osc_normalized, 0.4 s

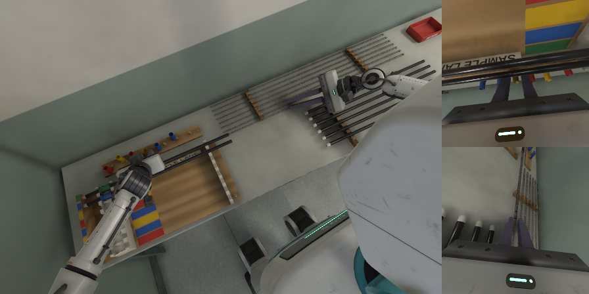R 508 -264 28, 48 66 -58, 81 -9 58, 14. L 608 285 32, 64 -7 -76, 11 99 0, 28. Base. Camera 201 147 775, 37 -13 -92, -50 -86 -8

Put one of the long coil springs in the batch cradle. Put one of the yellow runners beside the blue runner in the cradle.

[0.000, 0.000, 0.000, 0.000, 0.000, 0.000, 1.00, 0.000, 0.000, 0.000, 0.000, 0.000, 0.000, 0.78, 0.000, 0.000, 0.000]
